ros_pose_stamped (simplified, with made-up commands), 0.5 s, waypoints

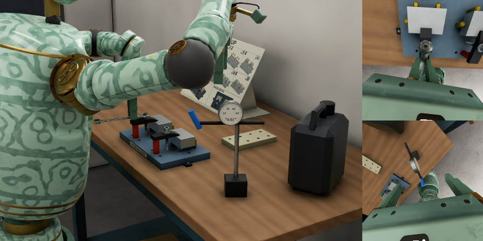R 397 -333 333, -1 0 -100, -61 -79 0, 110. L 368 100 95, 0 -1 -100, -18 -98 1, 15. Base. Camera -330 -1454 716, 45 82 -35, 87 -49 -1
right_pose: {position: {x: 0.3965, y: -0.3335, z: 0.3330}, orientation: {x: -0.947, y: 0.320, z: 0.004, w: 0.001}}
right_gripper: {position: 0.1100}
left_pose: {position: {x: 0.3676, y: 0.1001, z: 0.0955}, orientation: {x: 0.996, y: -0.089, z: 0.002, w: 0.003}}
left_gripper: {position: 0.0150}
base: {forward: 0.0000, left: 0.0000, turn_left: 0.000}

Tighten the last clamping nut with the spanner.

right_pose: {position: {x: 0.3966, y: -0.3338, z: 0.3328}, orientation: {x: -0.947, y: 0.320, z: 0.004, w: 0.001}}
left_pose: {position: {x: 0.3715, y: 0.1151, z: 0.0963}, orientation: {x: 0.963, y: -0.269, z: 0.003, w: 0.003}}
left_gripper: {position: 0.0001}
base: {forward: -0.0001, left: -0.0001, turn_left: -0.001}
